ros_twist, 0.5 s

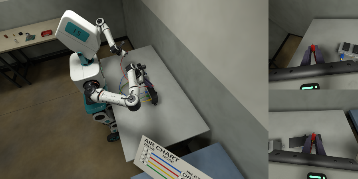R 502 -207 201, 55 -23 -80, -30 -95 6, 16. L 427 286 219, 49 54 -69, 52 -81 -26, 16. Base. Camera 221 -841 1102, 12 58 -81, 94 -32 -9

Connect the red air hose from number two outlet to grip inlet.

right_twist: {linear: {x: -0.088, y: 0.108, z: -0.128}, angular: {x: 0.07, y: 0.00, z: 0.36}}
right_gripper: {position: 0.000}
left_twist: {linear: {x: -0.010, y: -0.184, z: -0.142}, angular: {x: -0.10, y: -0.05, z: -0.67}}
left_gripper: {position: 0.000}
cmd_vel: {linear: {x: 0.000, y: 0.000}, angular: {z: 0.000}}
